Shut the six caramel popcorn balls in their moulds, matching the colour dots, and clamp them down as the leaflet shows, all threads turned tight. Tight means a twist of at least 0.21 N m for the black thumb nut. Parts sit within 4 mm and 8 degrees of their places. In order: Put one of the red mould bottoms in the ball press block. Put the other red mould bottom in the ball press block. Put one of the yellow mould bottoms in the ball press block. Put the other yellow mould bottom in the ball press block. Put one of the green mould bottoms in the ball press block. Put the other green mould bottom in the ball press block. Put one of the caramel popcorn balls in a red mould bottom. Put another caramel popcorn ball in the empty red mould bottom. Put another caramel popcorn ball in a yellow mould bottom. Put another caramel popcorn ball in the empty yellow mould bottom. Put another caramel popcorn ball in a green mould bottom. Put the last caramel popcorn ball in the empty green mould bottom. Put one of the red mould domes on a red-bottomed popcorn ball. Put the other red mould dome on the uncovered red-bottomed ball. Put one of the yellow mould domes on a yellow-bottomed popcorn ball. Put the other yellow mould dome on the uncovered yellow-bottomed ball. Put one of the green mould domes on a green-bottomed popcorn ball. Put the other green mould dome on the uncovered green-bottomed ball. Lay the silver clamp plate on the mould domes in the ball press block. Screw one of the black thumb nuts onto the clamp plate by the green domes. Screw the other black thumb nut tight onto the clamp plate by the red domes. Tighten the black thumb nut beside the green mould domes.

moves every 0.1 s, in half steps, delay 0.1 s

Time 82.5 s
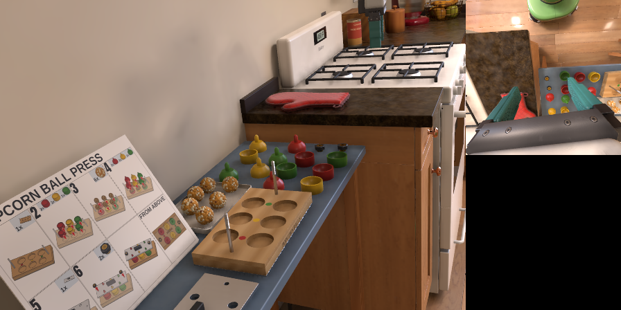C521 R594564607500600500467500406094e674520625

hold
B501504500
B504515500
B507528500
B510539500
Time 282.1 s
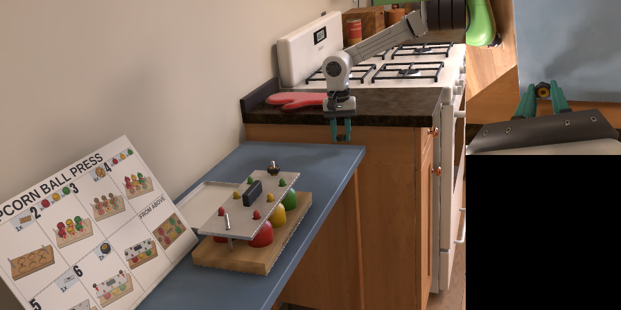C521 R565634614500600500402500520030e636541587

R449462415498460498500e474478512
R446470410498458500500e466486513
R446470408498458500500
R446470410500460500500
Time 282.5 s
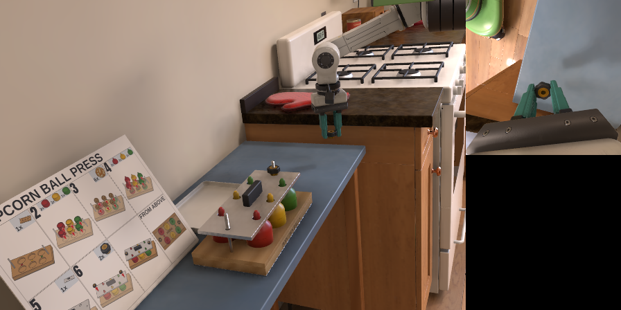C521 R555625597500600500400500491030e631536590

R444472410500460500500
R446472410500460500500
R446472410500458500500
R446470410498458500500
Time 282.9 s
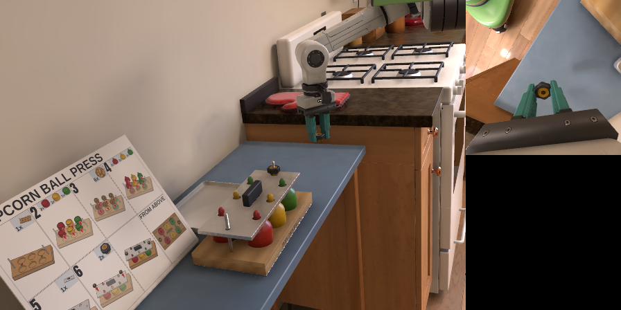C521 R543619578500600501408500461030e619532593

R446470408498460500500e420494505
R446472410500460500500e413500500
R444472410500460500500
R446472408500460500500
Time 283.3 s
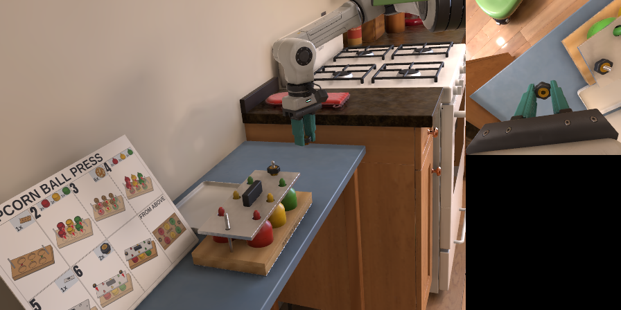C521 R531613558500600500424500435030e601530594

R446470408500460500500
R446470410498458500500
R446470410498458500500
R446472410500460500500
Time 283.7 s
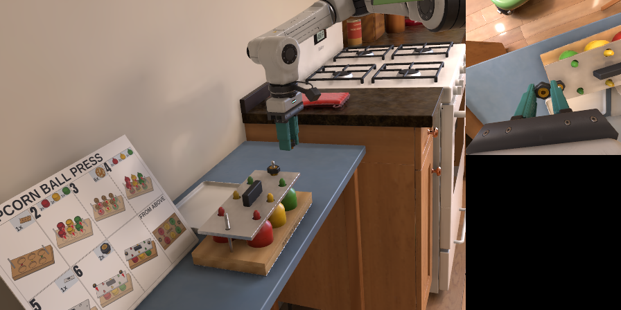C521 R519607539500600500447500415030e580528591

R446470410500460502500
R446470410500460502500
R446470410500460500500
R446472408500460500500
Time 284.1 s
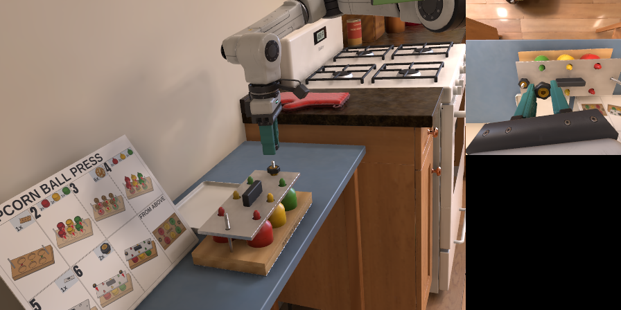C521 R507600520500600500475500403030e558525583

R446474408500460500500e414500433
R444482408500458500500
R444496410500458500500
R447518412500460502500
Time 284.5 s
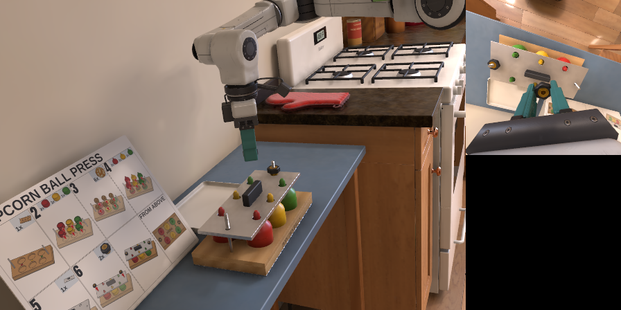C521 R495595500501600500505500400030e539524569

R451534415500460502500
R457552428500462502500
R465562444500466502500
R478552464500480502500
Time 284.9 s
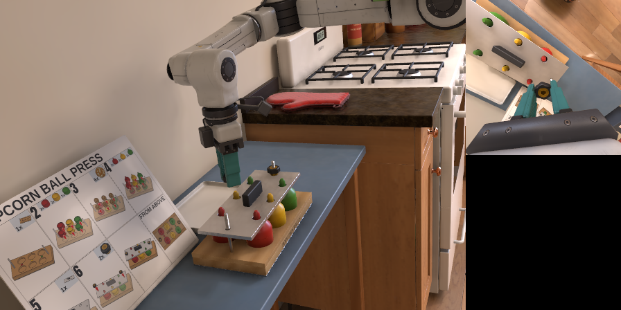C521 R484602483500600500535500406030e525529552

R489532480500492500500
R495514493
hold
hold
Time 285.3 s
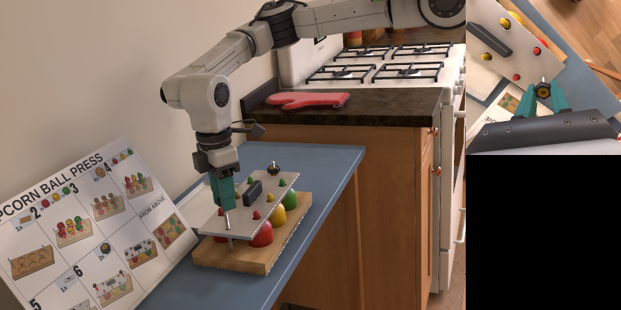C521 R481610477500600501544500410030e522534546

hold
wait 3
R500508498
R498518498
R498524498
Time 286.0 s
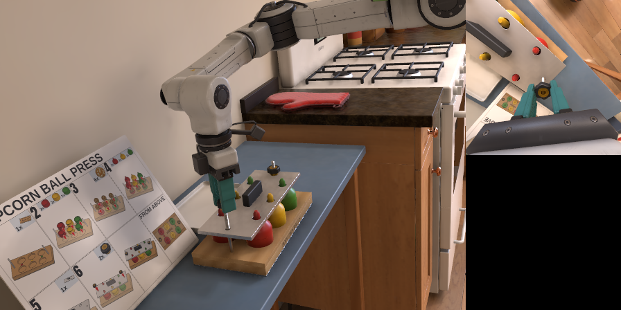C521 R481611477500600500543500410030e522534546

R500522500
R502522500
R502532500
R502538500
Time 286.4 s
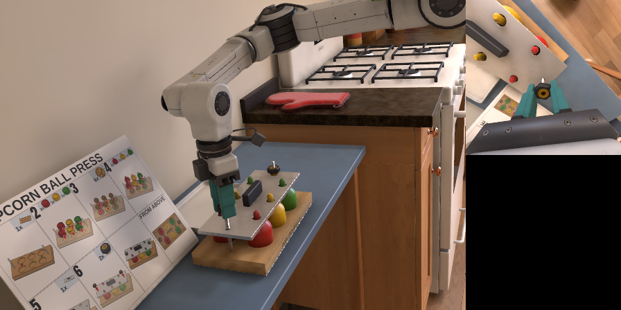C521 R480614477500600500543501410029e522536545

R502546500
R502526498
R502512498
R502508498
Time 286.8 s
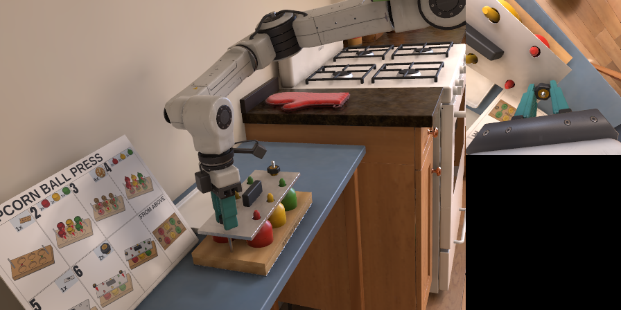C521 R480621477500600501543501410029e522540545

hold
hold
hold
R502500498498544500500
R502500498498588500500
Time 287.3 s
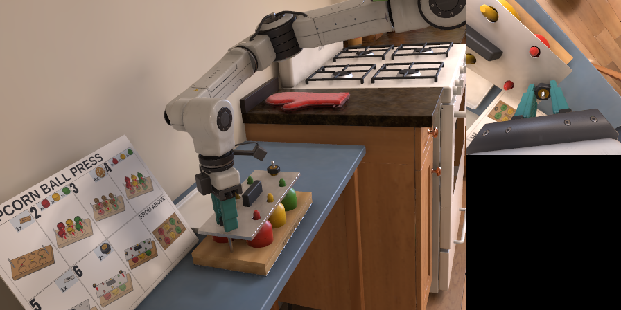C521 R480622477500600501540501408029e522540545

R502500498500606500500
R502498498500606500500
R502498498498608500500e504518501
R502498498498608500500
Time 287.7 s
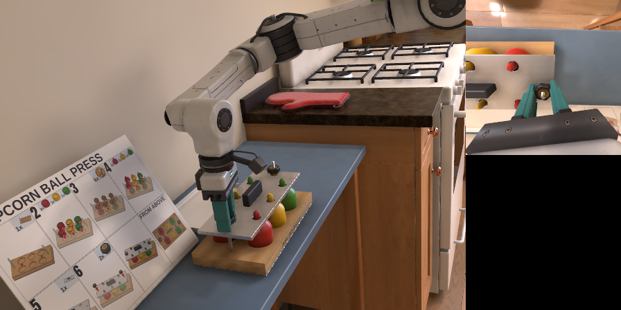C521 R480622477500600501465500406029e522541545

R502498498498608500500
R503498496500608500500
R503496496498608500500
R503496496498608500500
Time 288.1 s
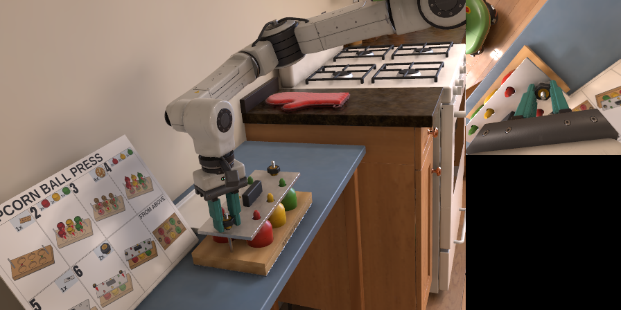C521 R480622477500600501409500459029e523544545

R502496498498608500500
R502496498498606502500
R502496498500606500500e506520501
R503496496500608500500
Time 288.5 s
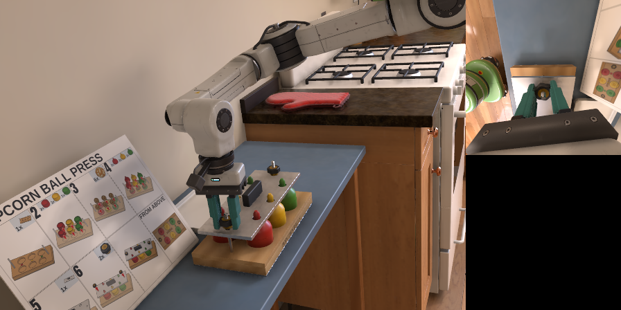C521 R480622477500600501407500536029e524546545

R503496496498608502500
R503496496500608502500
R502496498500608500500
R503496496500608502500
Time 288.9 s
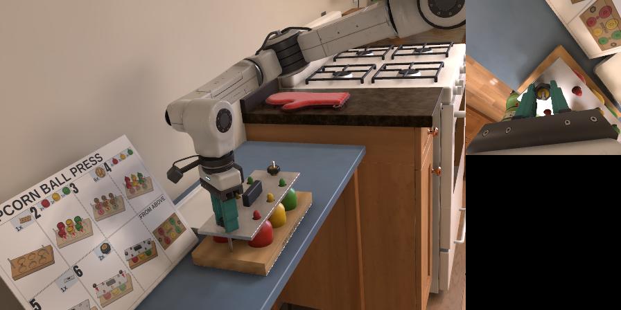C521 R480622477500600500460500592029e525550545

R502496498500608502500
R503496496500608500500
R503496496500608500500e509526497
R503496496500608502500
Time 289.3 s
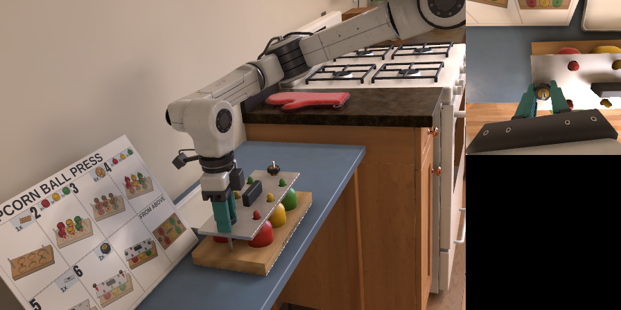C521 R480622477500600501537499593029e526554545

R503496496500608500500
R503496496498608500500
R503496496498608502500
R503496496498608500500
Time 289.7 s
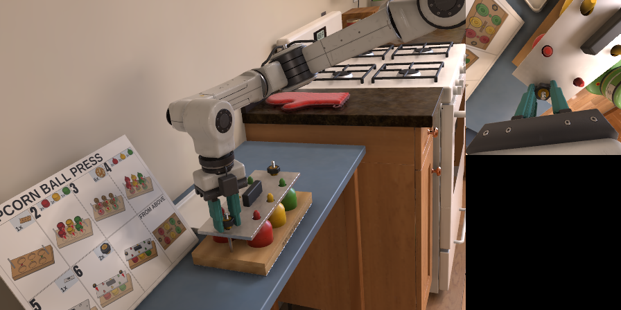C521 R480622477500600501592500539029e528559545

R503496496498606500500
R503498496500602502514
R503498496500574502500
R503496496498540500500
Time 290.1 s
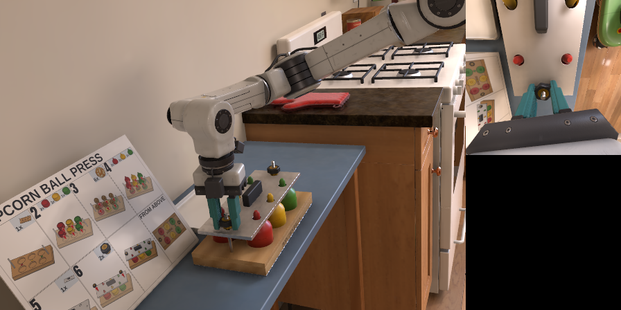C521 R480622477500600501594500466029e529564543

R503496496498518500500
hold
R500500502
hold
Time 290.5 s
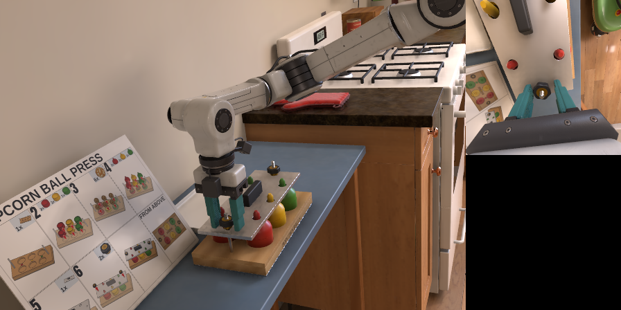C521 R480622477500600500589500455043e530565543

hold
hold
R500498500500456500500
R500498500500412500500
R500498500500396500500
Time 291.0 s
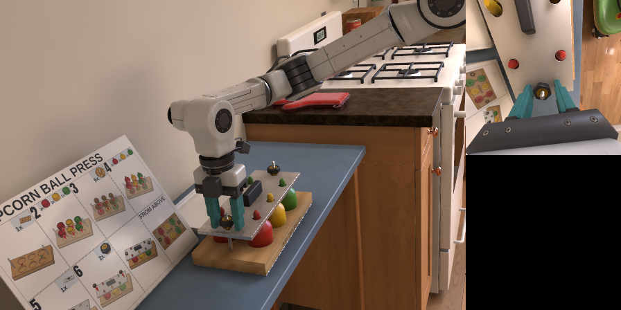C521 R480622477500600500594500466043e530564543

R500500500500394500500
R502500500500394500500
R500498500500394500500e493482503
R500498500500394500500
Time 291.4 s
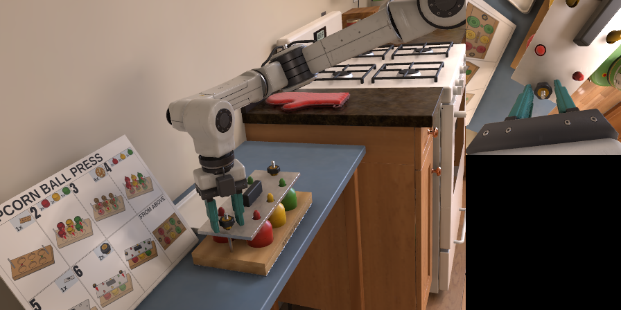C521 R480622477500600500591500542043e528558545

R500498500500394500500
R502498500500394500500
R500498500500394500500
R500500500500394500500
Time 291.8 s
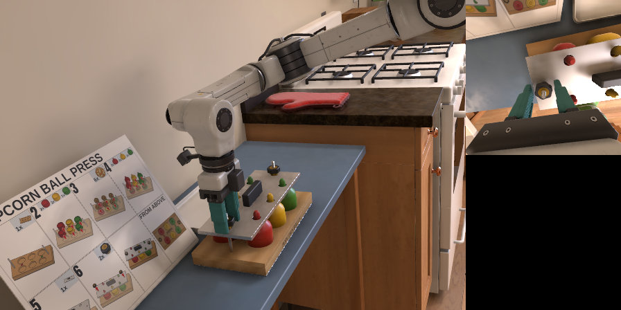C521 R480622477500600500534500594043e526554545

R500500500500394500500
R500498500500394500500e498490502
R500498500500396500500
R500498500500396500500
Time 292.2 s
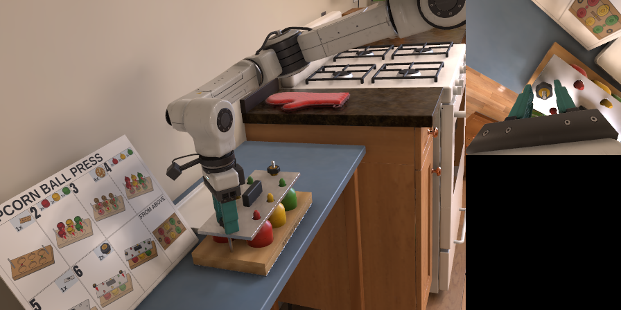C521 R480622477500600500458500591043e525550545

R500498500500394500500
R500500500500394500500
R500500500500394500500
R500498500500394498500
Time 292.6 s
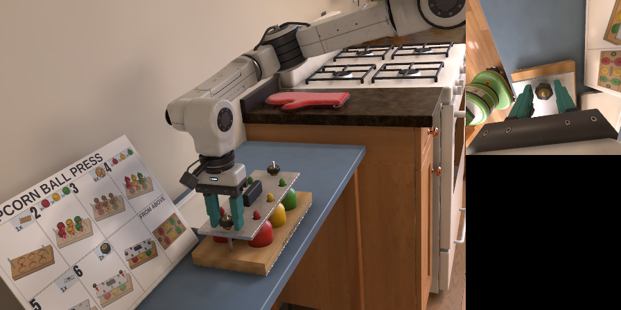C521 R480622477500600500406500535043e524547545

R500498502500394500500
R500498500500394500500e498494500
R502500500500394500500
R500500498500394500500
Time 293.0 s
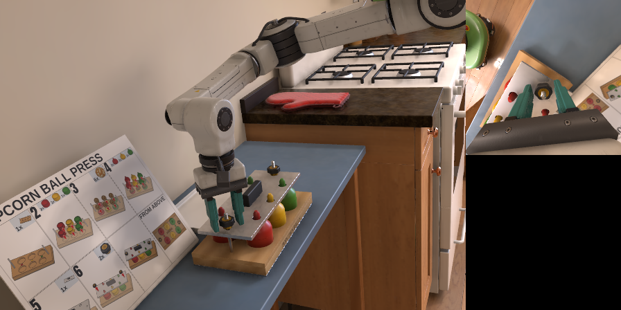C521 R480622477500600500409500458043e523544545

R500498500500394500500
R500498500500394500500
R500500500500394500460
R500500498502394500460
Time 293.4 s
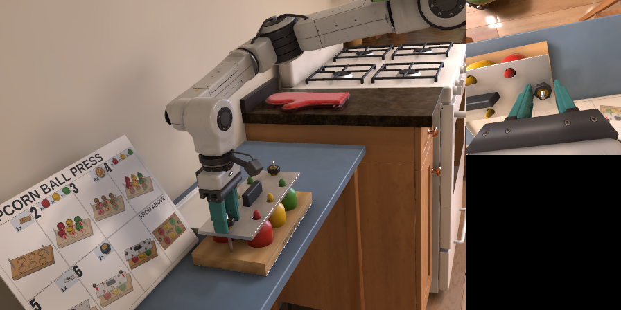C521 R480622477500600500466500406043e523542545

R500498500502402500460
R502498500500438500500
R502500500500478500465
hold
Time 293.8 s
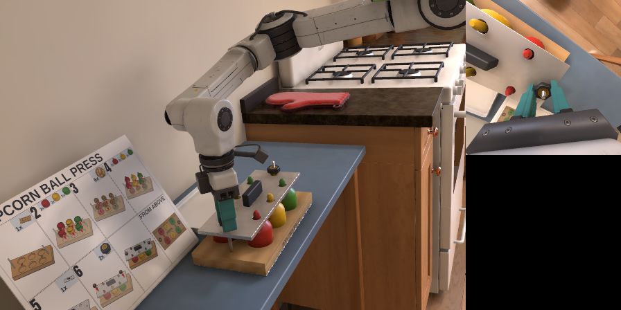C521 R480622477500600500530500404031e522540545

hold
hold
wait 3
R501500496498546500500e502512500
R501500496498592500500
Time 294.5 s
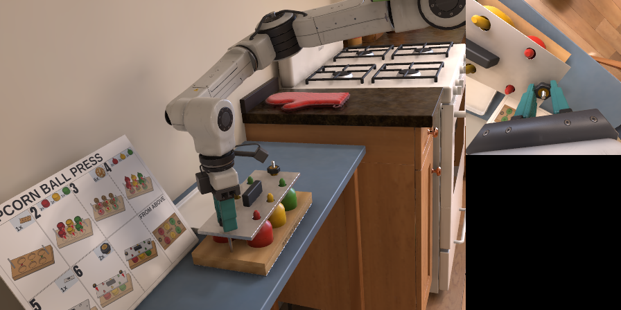C521 R480622477500600500528501404030e522540545

R500500498498612500500
R500500498498614500500
R500500498498614500500
R500500498498614500500e504516501
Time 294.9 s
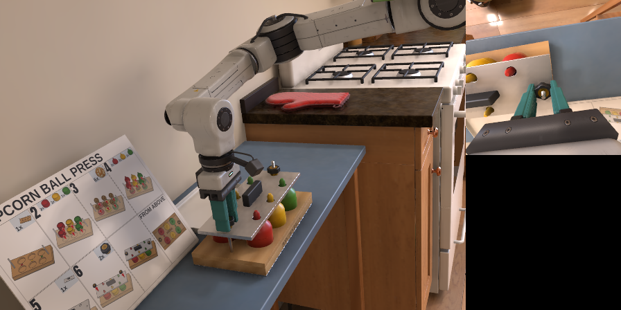C521 R480622477500600501450501413030e522542545

R500500498500614500500
R500500498500614502500
R500500498500612502500
R502500498500612502500e506518503
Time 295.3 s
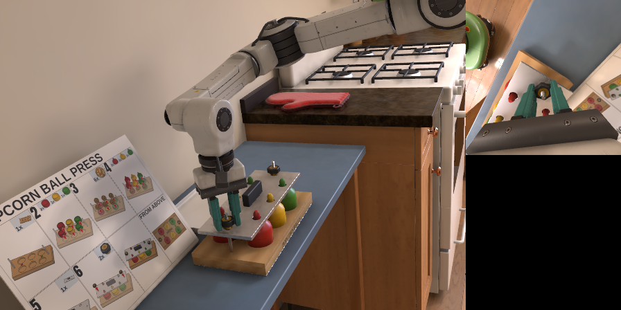C521 R480622477500600501402500479030e523544545

R502500498500612502500
R502500498498612500500
R502500498498612500500
R502500498500614500500
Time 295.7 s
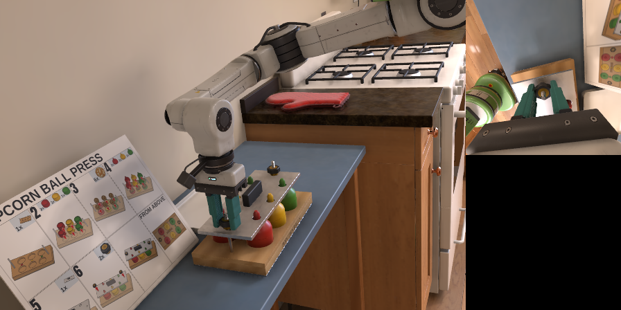C521 R480622477500600500418500557030e524547545

R502500498500614500500e508522501
R502500498500612500500
R502500498500612500500
R503500496500612500500
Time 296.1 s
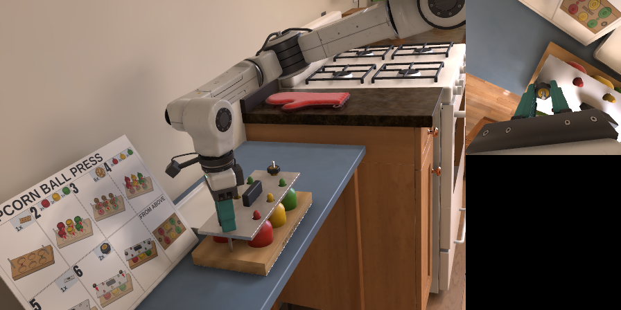C521 R480622477500600501487500599030e525551545

R503500496500612500500
R503500496498612500500
R503500496498612502500e510528500
R503500496500612500500
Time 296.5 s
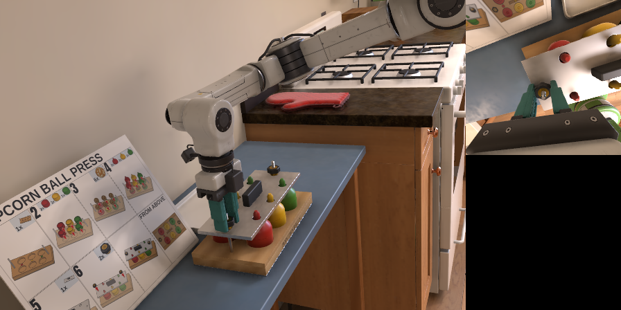C521 R480622477500600500565500576030e526555545

R502500498500614500500
R502500498500614500500
R502500498500612500500
R502500498498606500514
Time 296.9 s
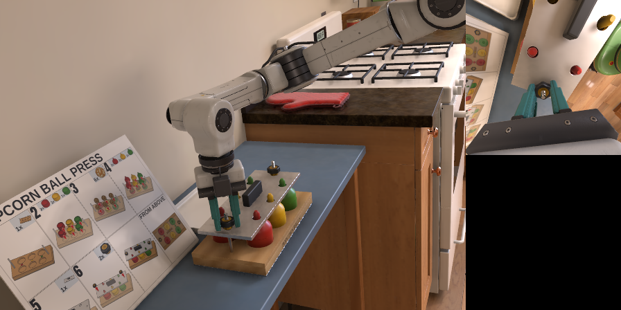C521 R480622477500600501600500504029e528560544

R502500498500576500500
R502500498500542500500
R502500498500518500500
hold
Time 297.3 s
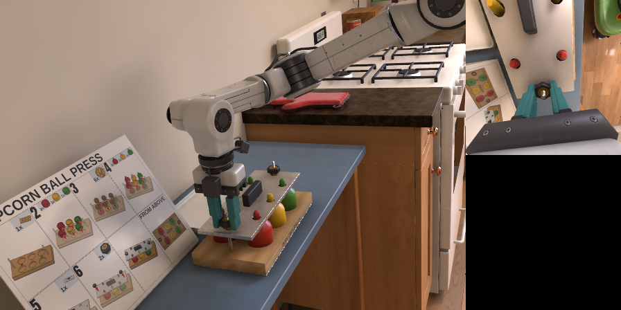C521 R480622477500600500590500457029e529564544

hold
hold
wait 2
R500498500500456500500e500496502
R500498500500410500500
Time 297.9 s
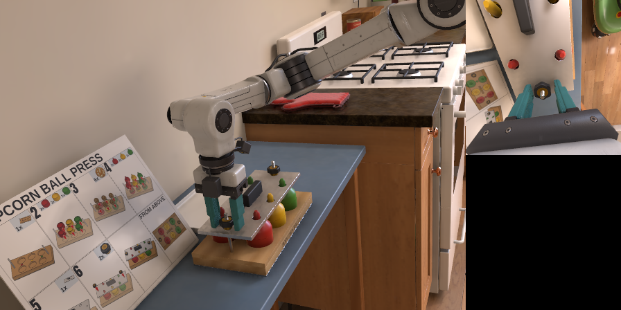C521 R480622477500600501590500456043e529564543

R500498500500394500500
R500500500500394500500
R502500500500392500500
R500498500500392500500
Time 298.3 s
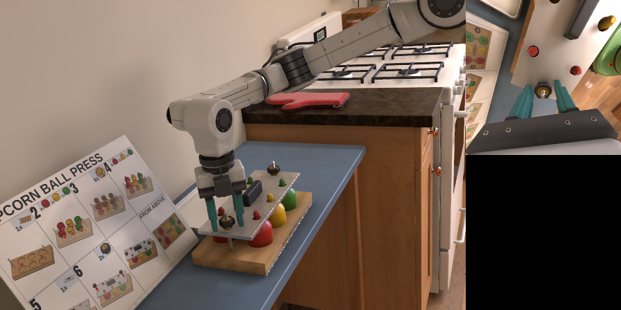C521 R480622477500600500597500526043e528560544

R500498500500394500500
R502500500500394500500
R500500500500392500500
R500500500500392498500e496486501
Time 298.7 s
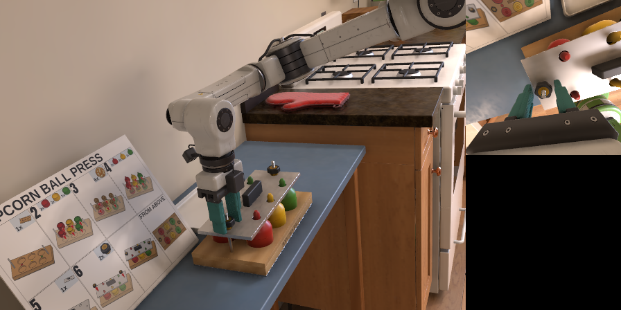C521 R480622477500600500549500587043e526554545

R500498500500392500500
R500498500500394500500
R500498500500394500500
R500500500500392500500
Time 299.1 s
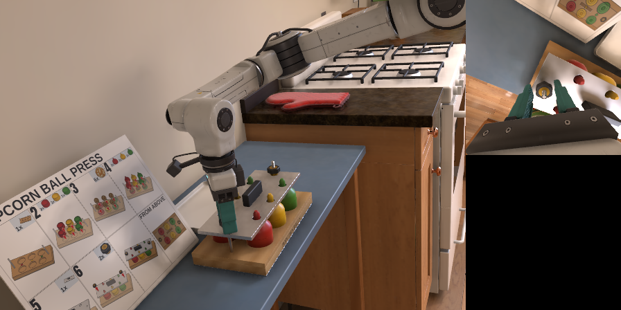C521 R480622477500600500472500596043e525551545

R500500500500392500500
R500500500500394500500
R500498500500394500500e498492500
R500498500500392500500
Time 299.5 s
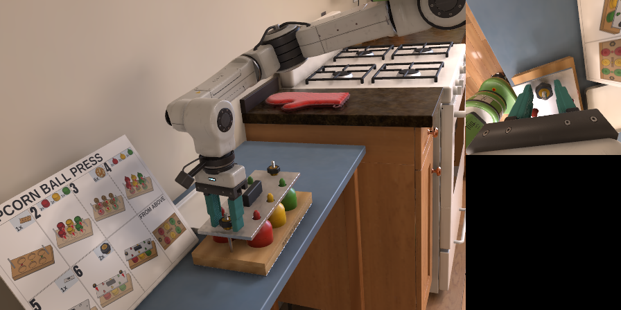C521 R480622477500600500412500547043e524547545

R500500500500392500500
R500500500500392500500
R500498500500394500500
R500498500500394500500
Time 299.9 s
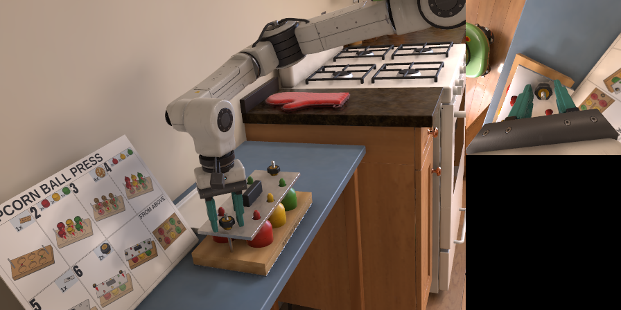C521 R480622477500600500405500470043e523544545

R500498500502392500500
R502500500502392500500e498498498
R502500498500392498500
R500500500500394498460
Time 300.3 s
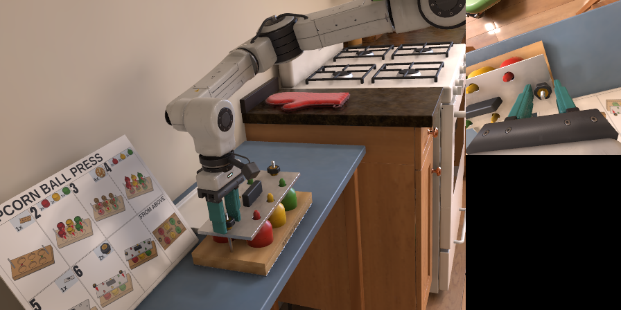C521 R480622477499600500455500411043e523542545

R500500500500394500460
R500500500500400500460
R500498500500436500500
R500498500500476500460
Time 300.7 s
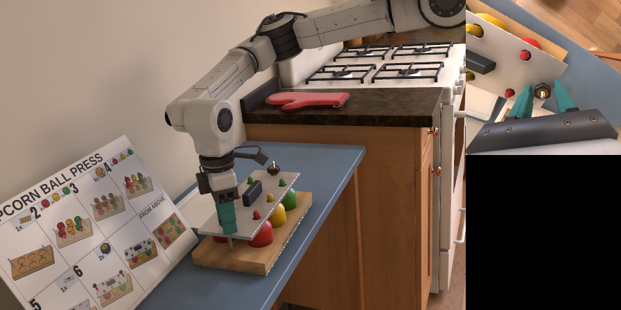C521 R480622477500600500530500405042e522540545

R502500500500496500467
hold
hold
hold
R502500498500544500500
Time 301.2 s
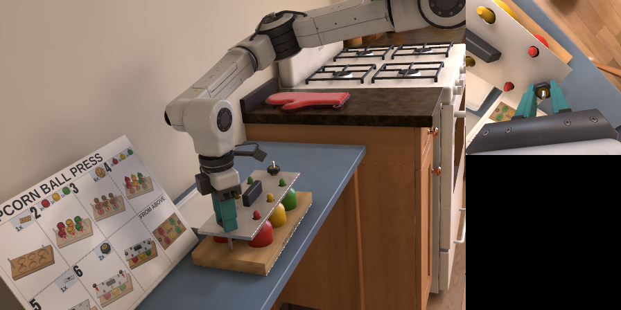C521 R480622477500600500540500408029e522540545

R502500498500588500500
R502500498500606500500
R502500498500608500500
R503500496500608500500e504514503
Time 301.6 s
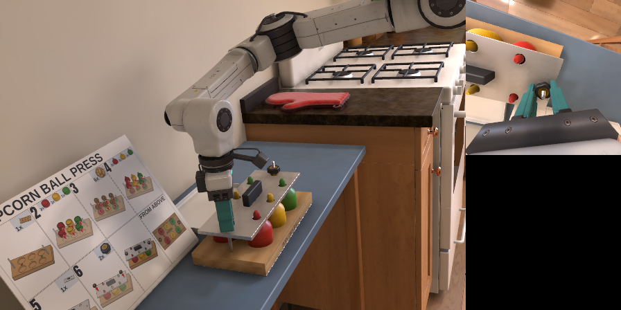C521 R480622477500600500491500400029e522541545

R503500496500608500500
R503500496500608500500
R503500496500608502500
R503500496500608502500
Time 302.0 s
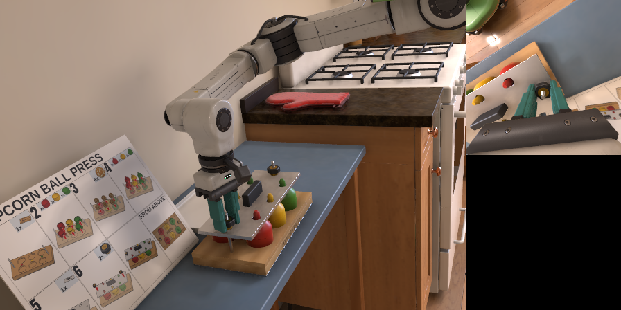C521 R480622478500600501423501436029e523543545

R503500496498608500500e506516503
R503500496498608500500
R503500496498608502500
R503500496498608502500
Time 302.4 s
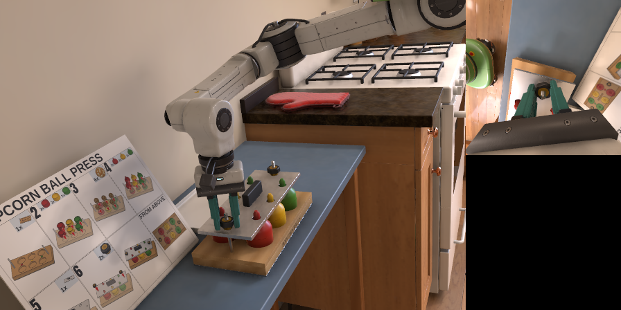C521 R480622478500600501400500509029e523545545

R503500496500608502500e506520501
R503500496500608502500
R503500496500608502500
R501500496500608502500
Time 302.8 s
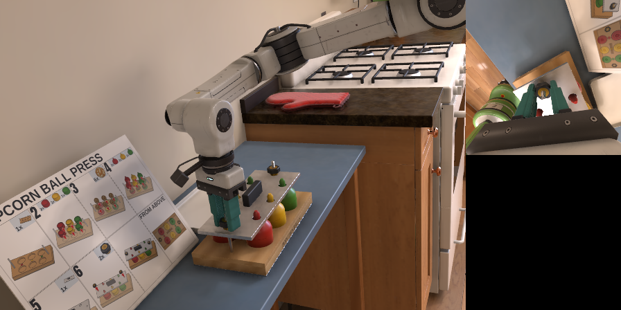C521 R480622477500600501436500577029e525549545

R501500496500608502500
R501500496500608502500
R502500498500608502500
R502500498500608502500e508526499
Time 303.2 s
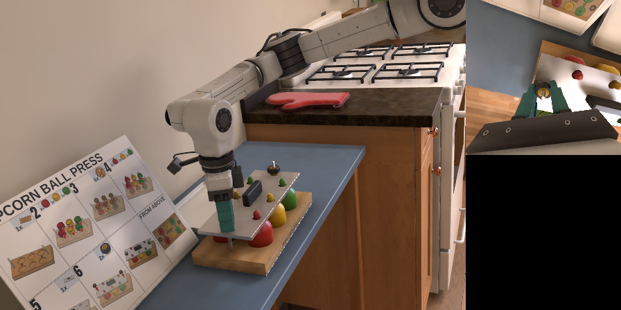C521 R480622477501600500508500600029e525552545

R502500498500608502500
R503500496500608500500
R503500496500608500500
R503500496500608500500
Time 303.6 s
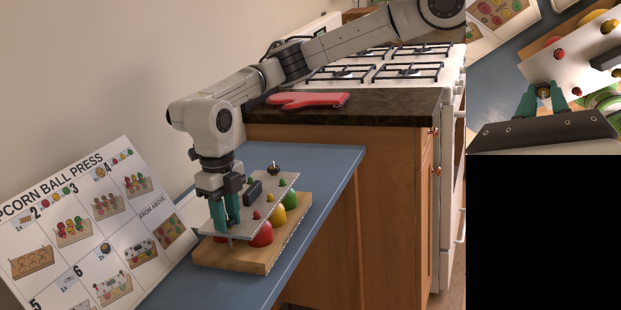C521 R480622477500600500576500565029e527557545

R502500498500608500500
R502500498500608500500
R502500498500604502514e511530494
R502500498500574502500
